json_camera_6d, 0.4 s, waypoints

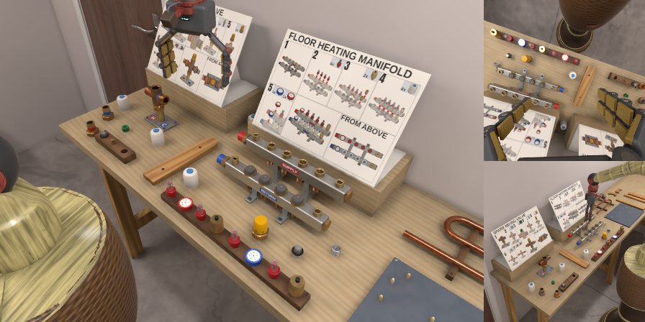R -105 -190 852, 0 76 65, -92 -25 29, 132. Base. Camera 760, 0 -76 -65
{"arm": {"position": [-0.105, -0.190, 0.852], "rotation": [-0.382, 0.598, -0.704, -0.924, -0.247, 0.292], "gripper": 0.132}, "base": [0.000, 0.000, 0.000]}

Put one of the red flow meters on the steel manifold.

{"arm": {"position": [-0.059, -0.144, 0.785], "rotation": [-0.267, 0.624, -0.734, -0.964, -0.173, 0.203], "gripper": 0.092}, "base": [0.000, 0.000, 0.000]}
